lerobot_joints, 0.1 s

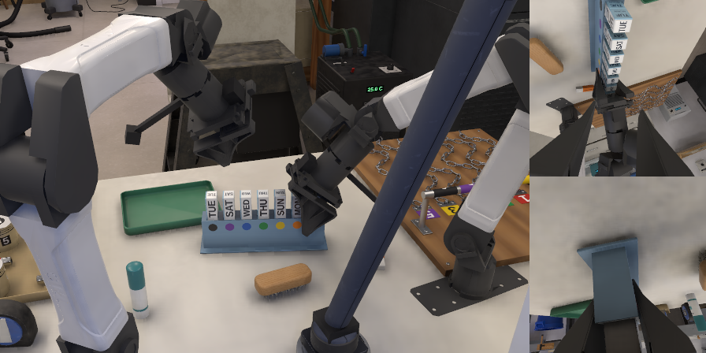R joints 34 -14 140 21 71 -28, 277 -108 41, 24 56 -79, -93 38 -1, 31. L joints 44 -8 96 59 69 -71, 294 41 220, 12 -61 -78, 83 -37 42, 49. Camera -449 303 619, 79 -35 -50, -41 -91 0
{"right_j1.pos": 34.3, "right_j2.pos": -14.2, "right_j3.pos": 140.4, "right_j4.pos": 20.7, "right_j5.pos": 70.8, "right_j6.pos": -28.0, "right_grip.pos": 42, "left_j1.pos": 44.4, "left_j2.pos": -8.1, "left_j3.pos": 95.9, "left_j4.pos": 59.2, "left_j5.pos": 69.3, "left_j6.pos": -70.5, "left_grip.pos": 65}

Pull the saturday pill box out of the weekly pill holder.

{"right_j1.pos": 35.1, "right_j2.pos": -16.6, "right_j3.pos": 138.3, "right_j4.pos": 24.2, "right_j5.pos": 72.4, "right_j6.pos": -28.1, "right_grip.pos": 28, "left_j1.pos": 44.4, "left_j2.pos": -8.1, "left_j3.pos": 96.0, "left_j4.pos": 58.9, "left_j5.pos": 69.5, "left_j6.pos": -70.2, "left_grip.pos": 65}
